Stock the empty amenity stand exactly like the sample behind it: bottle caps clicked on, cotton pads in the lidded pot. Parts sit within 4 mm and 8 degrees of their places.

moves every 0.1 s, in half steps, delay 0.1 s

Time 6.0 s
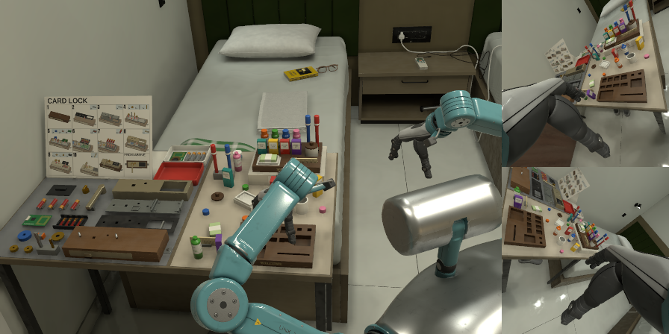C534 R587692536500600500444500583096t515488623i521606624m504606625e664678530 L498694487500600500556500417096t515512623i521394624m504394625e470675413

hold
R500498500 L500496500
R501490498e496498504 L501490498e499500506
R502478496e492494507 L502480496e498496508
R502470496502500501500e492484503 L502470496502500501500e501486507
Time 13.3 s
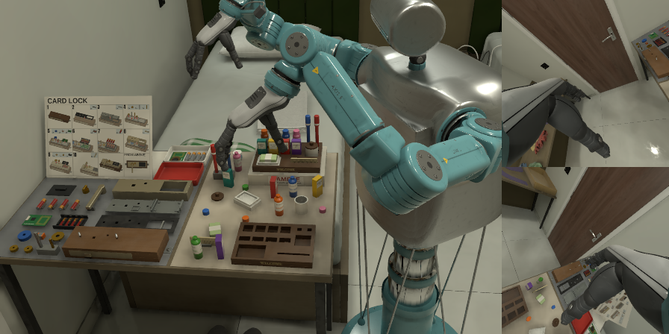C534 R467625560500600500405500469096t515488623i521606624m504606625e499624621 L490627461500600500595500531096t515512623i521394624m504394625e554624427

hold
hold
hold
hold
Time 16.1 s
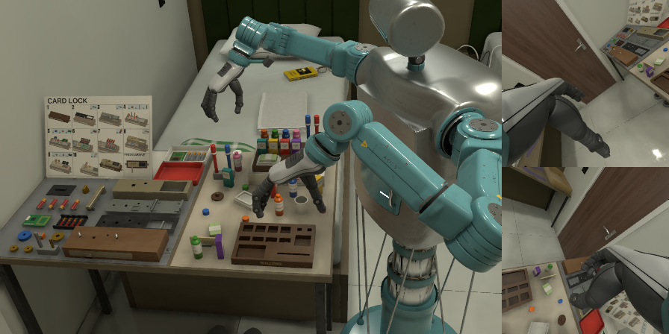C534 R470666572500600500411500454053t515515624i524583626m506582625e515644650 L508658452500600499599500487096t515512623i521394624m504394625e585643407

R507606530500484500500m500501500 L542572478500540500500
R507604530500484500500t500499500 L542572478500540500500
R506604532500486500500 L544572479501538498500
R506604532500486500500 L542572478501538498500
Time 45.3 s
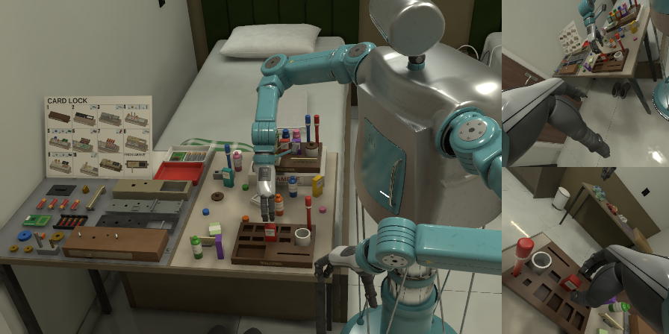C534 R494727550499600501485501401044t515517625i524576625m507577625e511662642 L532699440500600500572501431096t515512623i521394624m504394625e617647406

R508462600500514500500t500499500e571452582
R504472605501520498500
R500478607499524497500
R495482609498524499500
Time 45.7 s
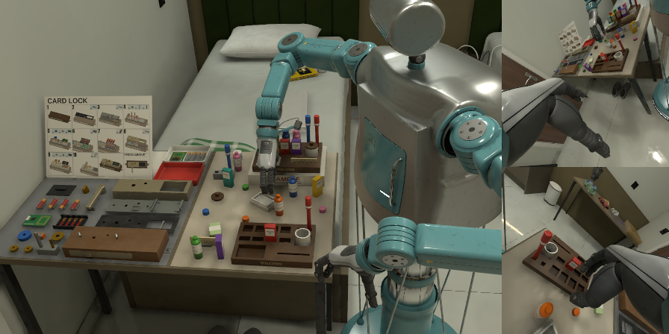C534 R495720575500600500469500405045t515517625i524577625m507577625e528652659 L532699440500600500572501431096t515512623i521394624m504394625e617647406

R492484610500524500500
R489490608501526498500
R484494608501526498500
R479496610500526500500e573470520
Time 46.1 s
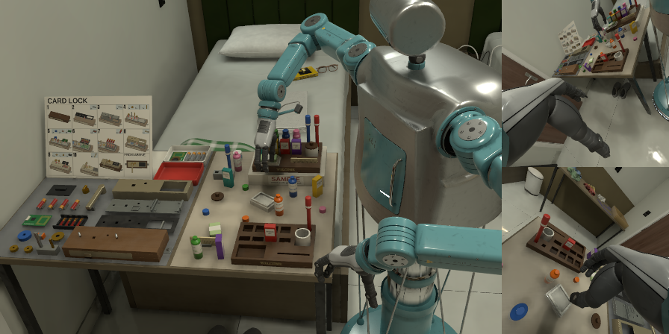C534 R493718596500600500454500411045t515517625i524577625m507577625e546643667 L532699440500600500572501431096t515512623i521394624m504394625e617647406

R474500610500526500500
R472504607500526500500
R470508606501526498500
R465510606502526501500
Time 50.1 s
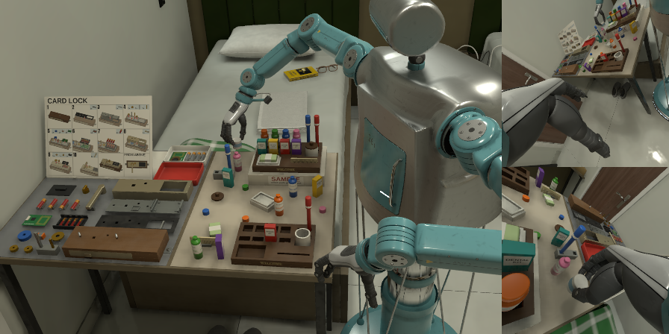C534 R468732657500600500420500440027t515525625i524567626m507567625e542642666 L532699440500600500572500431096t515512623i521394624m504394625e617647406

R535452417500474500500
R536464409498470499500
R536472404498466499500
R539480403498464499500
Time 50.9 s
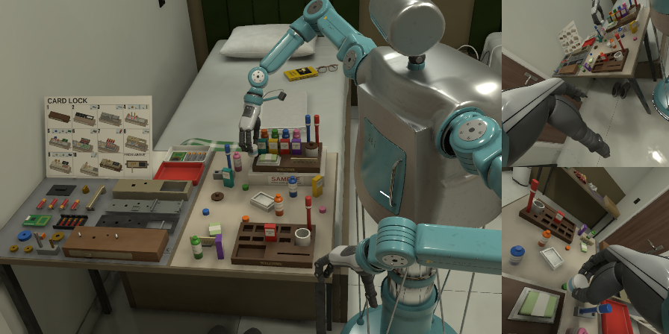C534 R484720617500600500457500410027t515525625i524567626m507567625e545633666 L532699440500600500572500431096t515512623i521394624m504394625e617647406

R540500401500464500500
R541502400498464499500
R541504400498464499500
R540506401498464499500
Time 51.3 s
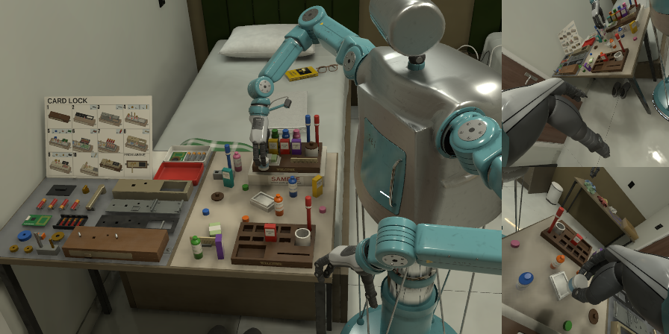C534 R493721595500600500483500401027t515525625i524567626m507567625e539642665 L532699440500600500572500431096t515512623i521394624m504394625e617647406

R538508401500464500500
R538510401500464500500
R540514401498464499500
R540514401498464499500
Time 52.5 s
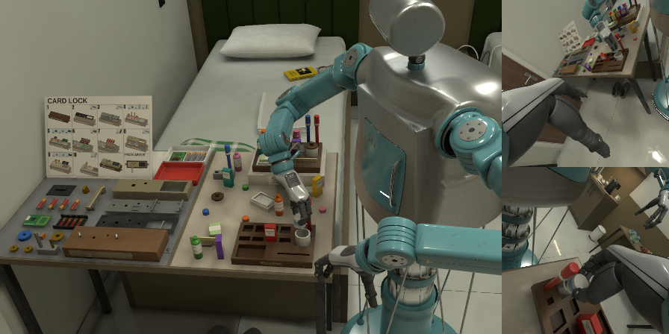C534 R515734539500600500540500408027t515525625i524567626m507567625e518691629 L532699440500600500572500431096t515512623i521394624m504394625e617647406

R504516491
hold
hold
hold
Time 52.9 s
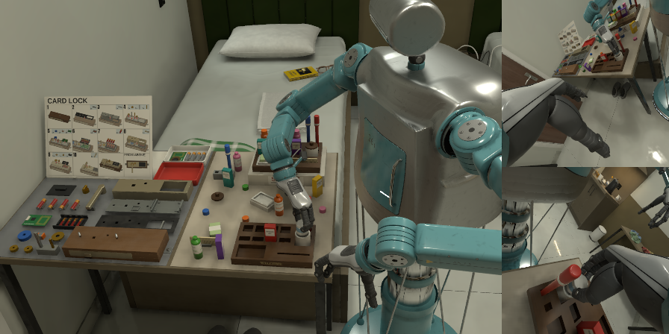C534 R516736538500600499540499408027t515525625i524567626m507567625e519693628 L532699440500600500572500431096t515512623i521394624m504394625e617647406

R499504502
R499508502499500497500
R500512500
R498514499
R500518500
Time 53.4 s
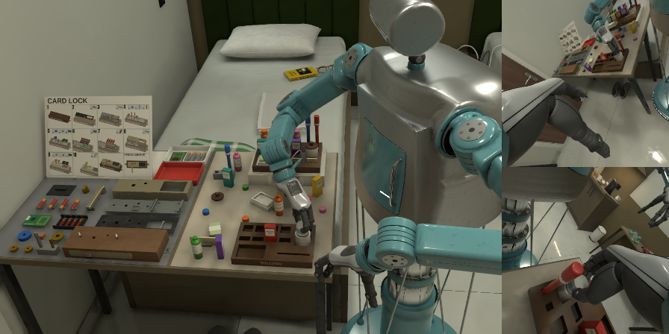C534 R515738538501600499540499408027t515525625i524567626m507567625e519693628 L532699440500600500572500431096t515512623i521394624m504394625e617647406

R500520500
R500518500
R500514500
hold
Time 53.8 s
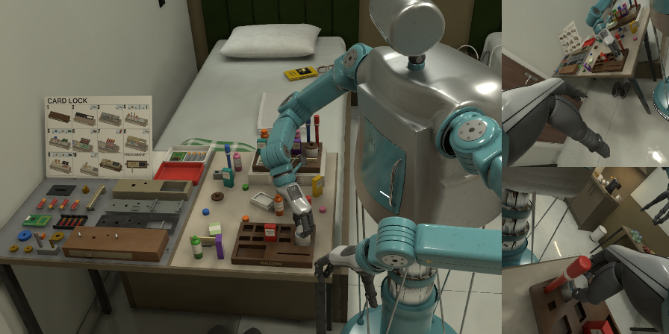C534 R515742538501600499540499408027t515525625i524567626m507567625e520694628 L532699440500600500572500431096t515512623i521394624m504394625e617647406

hold
hold
Rt501503499i500498499m500499500
R500500500500498500500t500499500i500499500m500499500
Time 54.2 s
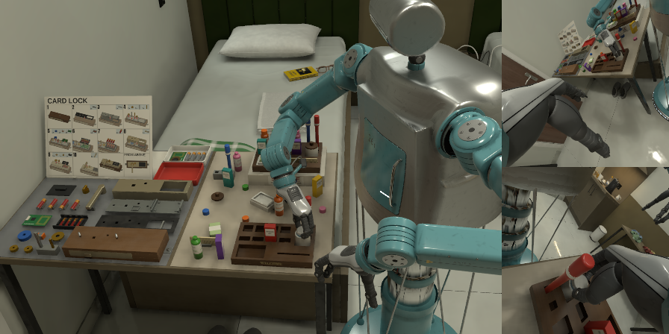C534 R515743538501600499540499408027t515525625i524567626m507567625e521694628 L532699440500600500572500431096t515512623i521394624m504394625e617647406

Ri500501500m500501500
Rt500499500i500502500m500502500
R500498500t500498500i500503500m500503500
R500496500t500501500i499500500m500501500
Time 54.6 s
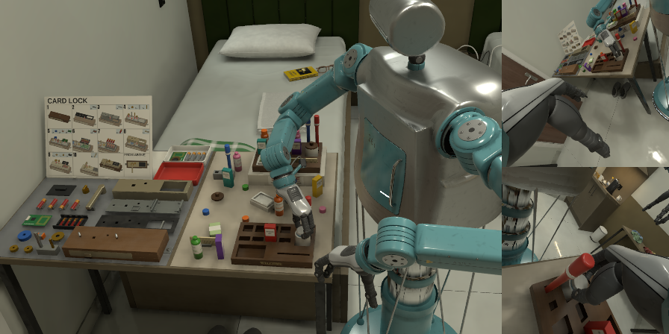C534 R515742538501600499541499409031t515523625i524569626m507569625e520694628 L532699440500600500572500431096t515512623i521394624m504394625e617647406

R500490500t500495500i500506500m500505500
R498482504500502500500t500499500i500502500m500502500
R493472514500506500500t500494500i500507500m500507500
R487466527500510500500t500490500i500510500m500511500
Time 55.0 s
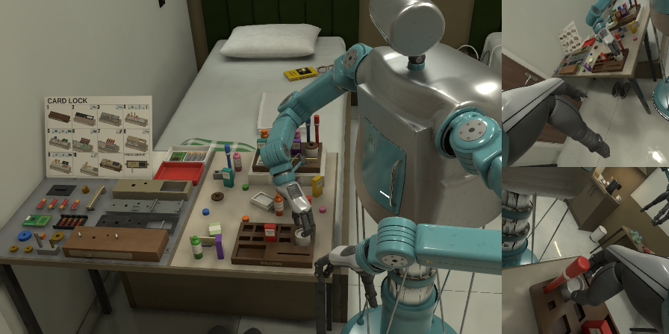C534 R515739539501600499539499408038t515520625i524573626m507573625e520693630 L532699440500600500572500431096t515512623i521394624m504394625e617647406

R480470539500518500500t500489500i500511500m500511500
R473478549500526500500
R473486554500532500500
R473490554500536500500
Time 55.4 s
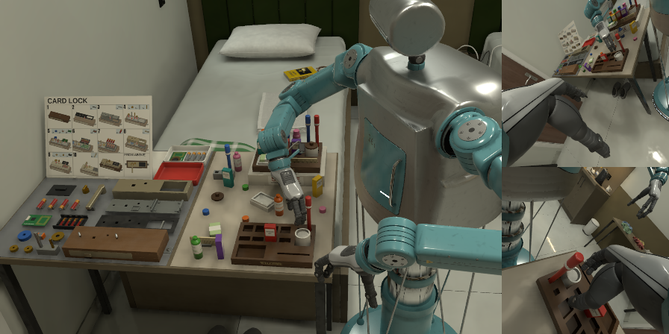C534 R510733549501600499522499403059t515510625i524584626m507584625e523686640 L532699440500600500572501431096t515512623i521394624m504394625e617647406

R473494554500536500500
R472498553500536500500
R472500553500536500500
R473502554502538501500
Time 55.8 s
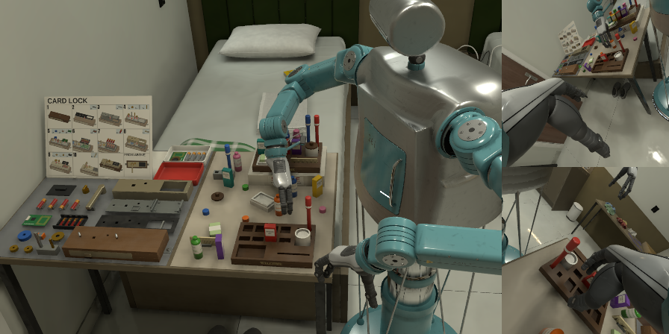C534 R504733561501600498495498400060t515509625i524584626m507584625e529678651 L532699440500600500572501431096t515512623i521394624m504394625e617647406

R473504554502538501500
R473506554500536500500
R472508551500536500500
R474510552502536501500
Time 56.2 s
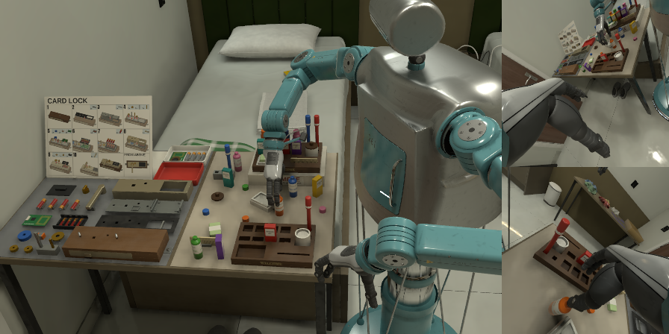C534 R498734572500600499468499405060t515509625i524584626m507584625e534669659 L532699440500600500572501431096t515512623i521394624m504394625e617647406

R474512552502538501500
R474516552500538500500
R472520551500536500500
R472524551502532501500
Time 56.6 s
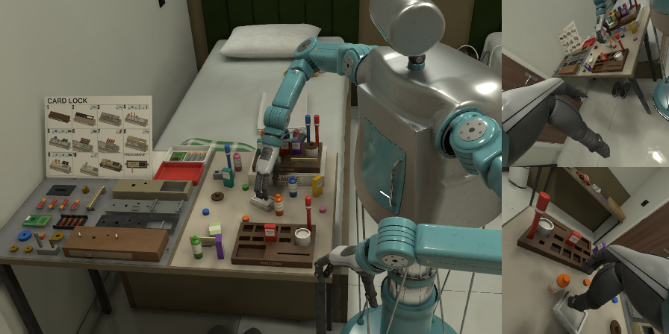C534 R493737583500600499444499417060t515509625i524584626m507584625e537662662 L532699440500600500572500431096t515512623i521394624m504394625e617647406

R477532547502524501500
R481536538500516500500
R488532525500510500500
R495524511
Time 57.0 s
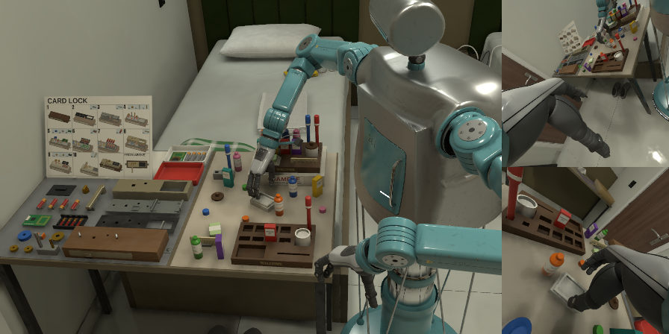C534 R488744591500600499433499426060t515509625i524584626m507584625e539661663 L532699440500600500572500431096t515512623i521394624m504394625e617647406

R498512504
hold
R500500500
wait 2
R500506500
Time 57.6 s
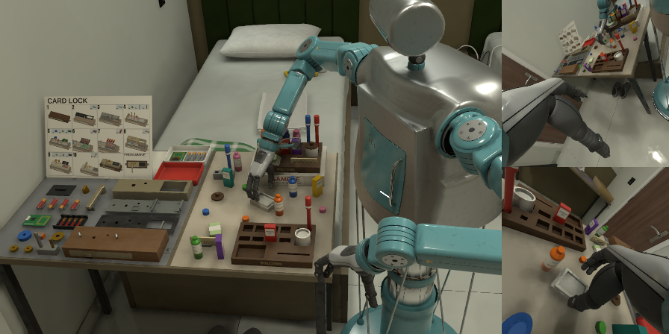C534 R488746591500600499433500426060t515509625i524584626m507584625e539662663 L532699440500600500572500431096t515512623i521394624m504394625e617647406

R500514500
R500522500
R500526500t500502500i500499500m500497500
R500524500t500504500i500496500m500495500
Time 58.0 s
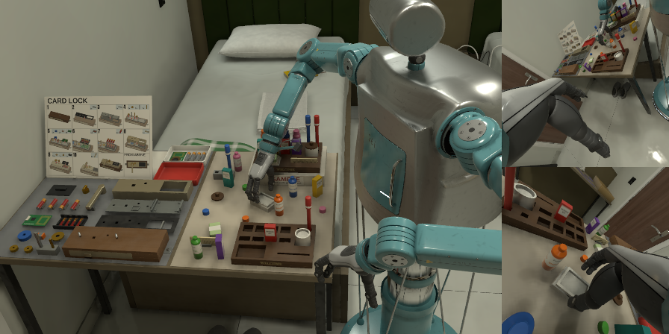C534 R488750591500600499433500426059t515510625i524584626m507583625e539666662 L532699440500600500572500431096t515512623i521394624m504394625e617647406

R500518500m500495500
Ri500496500m500495500
R500502500t500503500i500495500m500495500
Ri500494500m500495500
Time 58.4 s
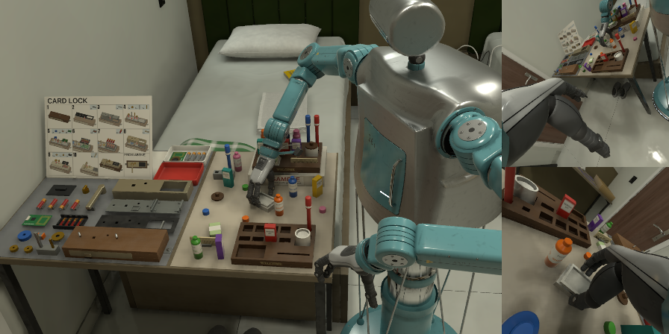C534 R488752591500600499433500426051t515513625i524580626m507578625e540668661 L532699440500600500572500431096t515512623i521394624m504394625e617647406

Rt500504500i500494500m500499500
Rt500505500i500493500
Rt500502499i500498499m500498499
Rt500506499i500496499m499495499
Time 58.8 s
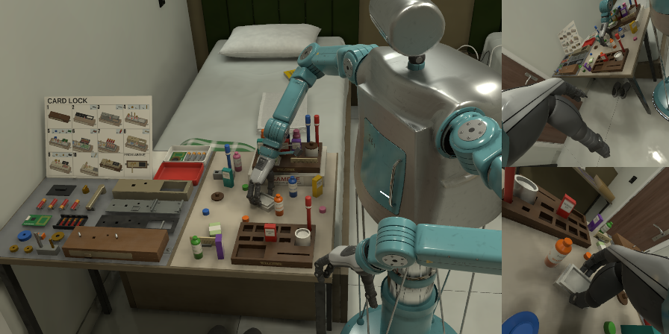C534 R488752591500600499433499426045t515515625i524575626m507576625e540668661 L532699440500600500572500431096t515512623i521394624m504394625e617647406

R500492500t501511498i499494498m499494498
R498478499t501513498m500494499
R492460498t501513498i499493499m500494499
R482448491
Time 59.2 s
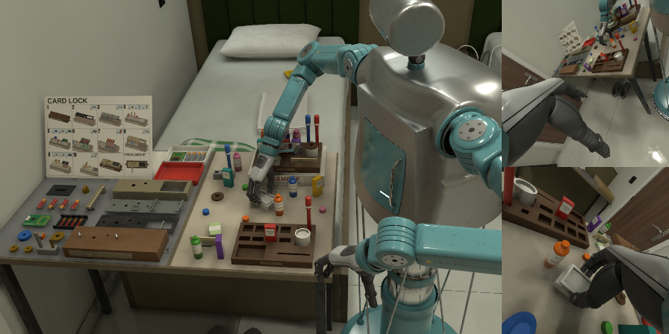C534 R488748591500600500433500426043t515516624i523574625m507574625e539665662 L532699440500600500572500431096t515512623i521394624m504394625e617647406

R461440480500498500500
R442440469500494500500
R429446458499486502500
R427454448498478504500
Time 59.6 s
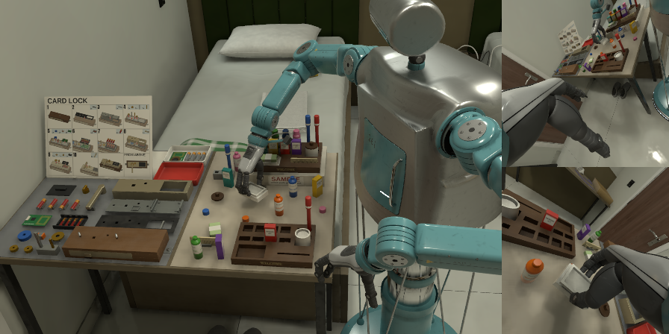C534 R477736585500600500436499423043t515516624i523574625m506574625e534667659 L532699440500600500572500431096t515512623i521394624m504394625e617647406

R432462435497474505500
R440468423497474505500
R452476412497474505500
R467484405497472505500
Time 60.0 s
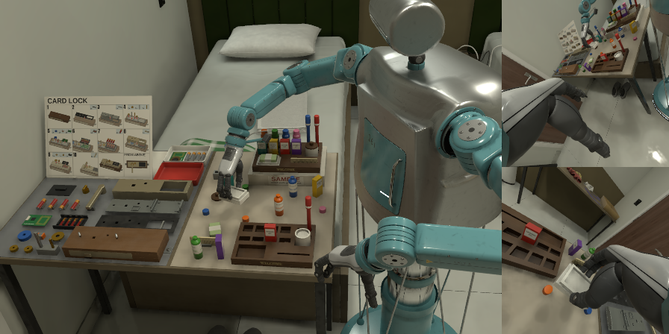C534 R464729569497600497453496412043t515516624i523574625m506574625e523679646 L532699440500600500572500431096t515512623i521394624m504394625e617647406

R489494401497472505500
R510502400497472505500
R529512405498474504500
R540520410498476504500
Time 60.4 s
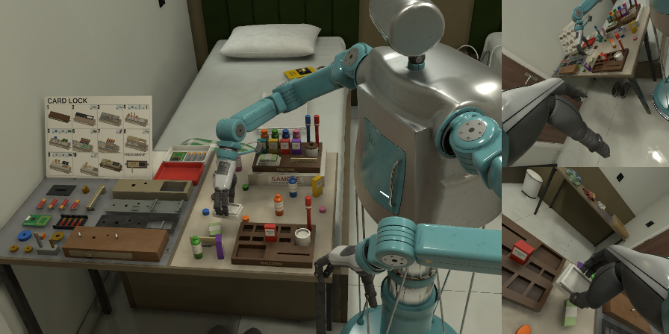C534 R466730546495600495474494404043t515516624i523574625m506574625e515686631 L532699440500600500572500431096t515512623i521394624m504394625e617647406

R549530419496478503500
R555538429496484503500
R548546448497490501500
R536546464
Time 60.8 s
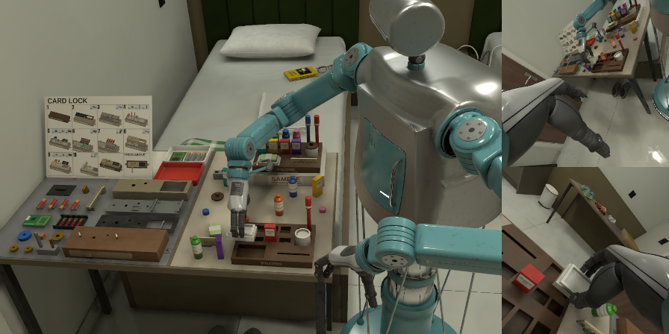C534 R475737533494600493484492402043t515516624i523574625m506574625e515692623 L532699440500600500572500431096t515512623i521394624m504394625e617647406

R521538481
R510524494t499512498i500493499
R503512499
R500504500
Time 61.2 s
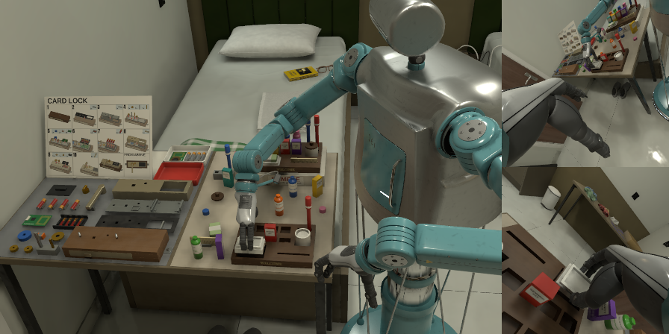C534 R478743531494600492485491402043t514516624i524574625m506574625e517695621 L532699440500600500572500431096t515512623i521394624m504394625e617647406

hold
hold
R502506501500504504500
R502512501498506508500t502513498
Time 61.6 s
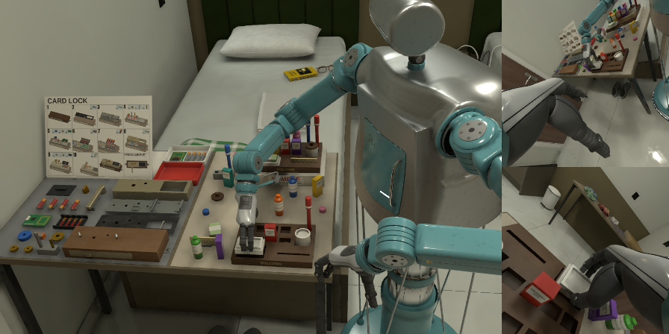C534 R478744531492599492483491402043t514516624i524574625m506574625e517696621 L532699440500600500572500431096t515512623i521394624m504394625e617647406

R504510502
R505504503
R505500503
R505500503
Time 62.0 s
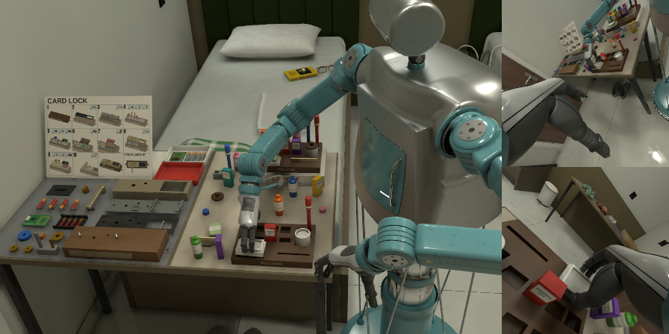C534 R478745531490599492482490402043t515516624i524574626m506574625e519697622 L532699440500600500572500431096t515512623i521394624m504394625e617647406

R502502501501500498500
R500508500504500497500
R498512499507500495500
R497514496508500493500
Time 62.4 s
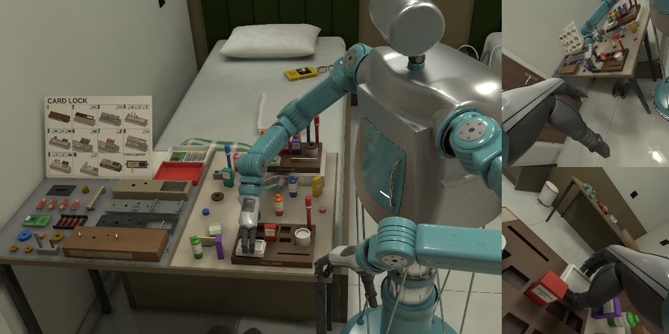C534 R478747531492599494482492402043t514516624i524574626m506575626e518697621 L532699440500600500572500431096t515512623i521394624m504394625e617647406

R497516496508500493500
R496514496508500493500
hold
hold
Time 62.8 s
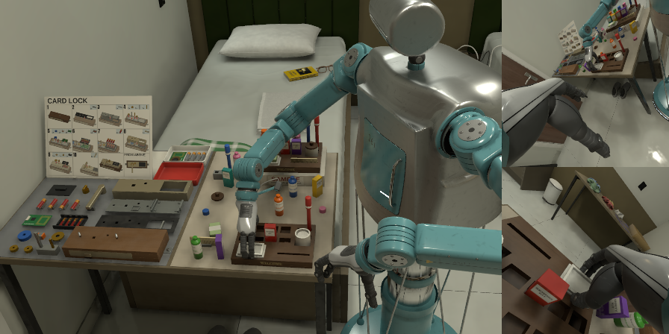C534 R478749530497600499482498402043t515516624i524574626m506575626e517697617 L532699440500600500572500431096t515512623i521394624m504394625e617647406

hold
R500500500t501506500i499496500m500496499
R500500500500498500500t499500500i500499500m500499500
R500500500t500499500i500501500m500501500
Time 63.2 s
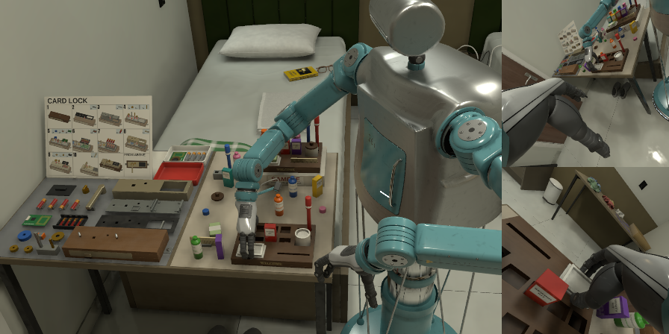C534 R478749530497600499482498402044t515515624i524575626m507575626e516697617 L532699440500600500572500431096t515512623i521394624m504394625e617647406

Rt500499500i500502500m500502500
Rt500498500i500503500m500503500
R500498500t500501500i500500499m500501500
R500490500t500495500i500506500m500506500
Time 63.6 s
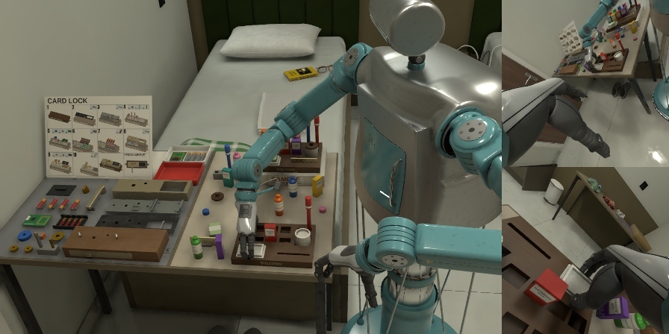C534 R478749530497600499483498402049t515514624i524577626m507577626e516697617 L532699440500600500572500431096t515512623i521394624m504394625e617647406

R498482504500502500500t500497500i500505500
R491474518500504500500t500498500m500504500
R484470537500506500500
R478474558501512498500
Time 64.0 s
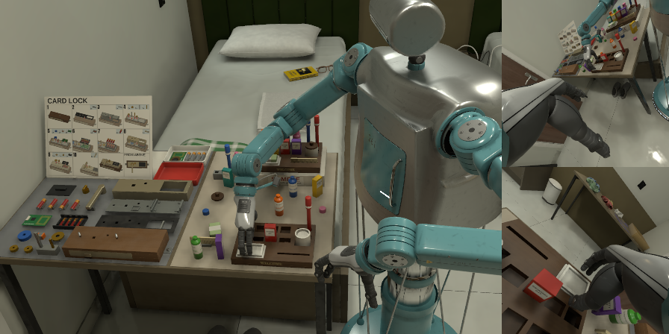C534 R475743536497600499479498402056t515511624i524582626m507582626e516694621 L532699440500600500572500431096t515512623i521394624m504394625e617647406

R472484575501520498500
R465492588501528498500
R462496595501534498500
R462502599501536498500
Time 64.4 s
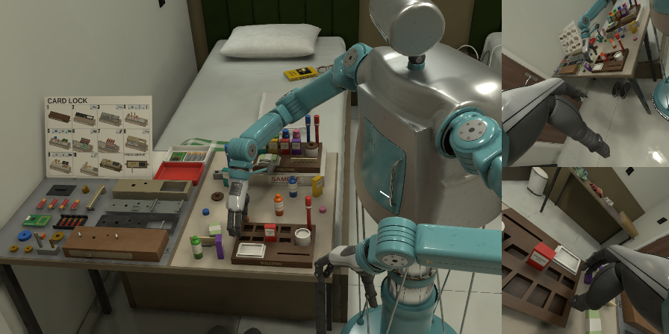C534 R468742555498600500458499409056t515511624i524582626m507582626e520690633 L532699440500600500572501431096t515512623i521394624m504394625e617647406

R462504599500538500500
R462506599500538500500
R462508599501538498500
R459512600499538497500
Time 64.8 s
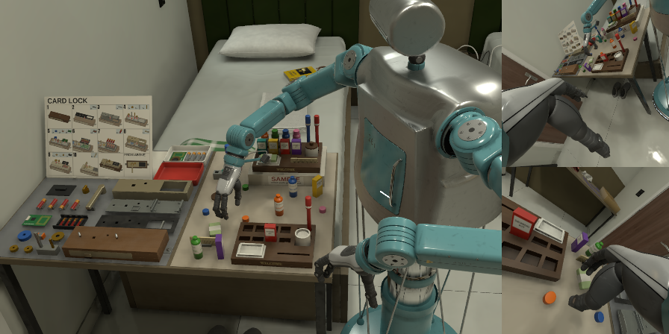C534 R460743576499600500435500424056t515511624i524582626m507582626e525685644 L532699440500600500572501431096t515512623i521394624m504394625e617647406

R460512599498536499500
R465512594500534500500
R467512589503530499500
R471512577501520498500
